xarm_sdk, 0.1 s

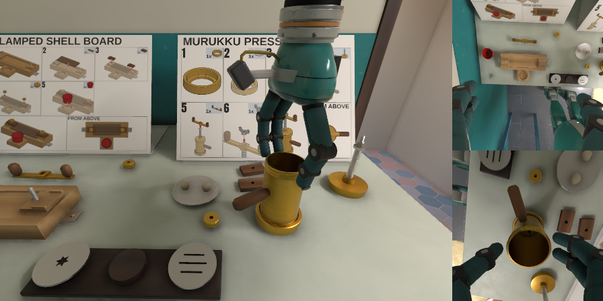R 450 -76 113, 0 0 -100, 95 31 0, 65, tips 0 -42 145, 12 41 146, -12 41 146. L 455 375 431, 0 0 -100, 0 -100 0, 126, tips 0 75 145, 12 -74 147, -12 -74 147. Base. Head 1 29. Camera 198 2 266, 88 2 -48, 2 -100 0
right.set_servo_cartesian([450.4, -76.3, 112.9, 179.9, 0.1, 108.1])
right.set_gripper_position(441)
right.move_thumb(0.0, -41.5, 145.0)
right.move_index(11.5, 40.9, 146.2)
right.move_middle(-11.5, 41.1, 146.1)
left.set_servo_cartesian([455.3, 374.6, 430.6, -179.8, -0.1, 0.0])
left.set_gripper_position(850)
left.move_thumb(0.0, 75.1, 145.4)
left.move_index(11.5, -74.1, 146.5)
left.move_middle(-11.5, -74.1, 146.5)
base.move(0.0, 0.0, 0.0)
head.move(1.3, 28.8)

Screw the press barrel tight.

right.set_servo_cartesian([450.6, -77.3, 112.1, 179.9, 0.1, 137.6])
right.set_gripper_position(446)
right.move_thumb(0.0, -41.8, 145.0)
right.move_index(11.5, 41.2, 146.2)
right.move_middle(-11.5, 41.7, 146.1)
left.set_servo_cartesian([455.6, 374.4, 429.9, -179.8, 0.0, 0.0])
base.move(0.1, 0.0, 0.0)
